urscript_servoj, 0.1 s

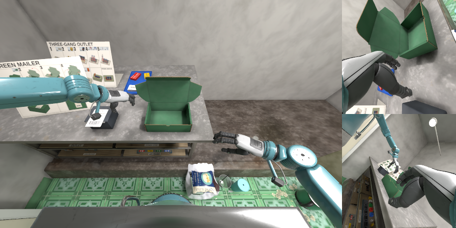R joints -21 43 9 121 117 -52 -78, 333 -203 951, 29 61 -74, 32 67 67, 50, tips 15 14 124, 21 79 126, 4 80 125. L joints 108 56 -121 110 63 -32 10, 525 237 975, 25 19 -95, -60 80 0, 76, tips 15 -1 124, 21 -92 125, 4 -92 125. Torso joints 343. Base. Head 0 50. Camera 133 0 1394, 64 0 -77, 0 -100 0
servoj([-0.3672, 0.7465, 0.1606, 2.1102, 2.0394, -0.9047, -1.3694]) # right
rq_move(122) # right
set_thumb([0.015, 0.014, 0.124]) # right
set_index([0.021, 0.079, 0.126]) # right
set_middle([0.004, 0.080, 0.125]) # right
servoj([1.8837, 0.9843, -2.1104, 1.9181, 1.1024, -0.5635, 0.1798]) # left
rq_move(54) # left
set_thumb([0.015, -0.001, 0.124]) # left
set_index([0.021, -0.092, 0.125]) # left
set_middle([0.004, -0.092, 0.125]) # left
set_torso([0.343])
set_base([0.000, 0.000, 0.0000])
set_head([0.0002, 0.8790])

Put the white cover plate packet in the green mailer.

rq_move(121) # right
servoj([1.8168, 0.9907, -2.0324, 1.8653, 0.9255, -0.7041, 0.5124]) # left
set_thumb([0.016, -0.001, 0.124]) # left
set_index([0.021, -0.091, 0.125]) # left
set_base([0.000, 0.000, -0.0003])
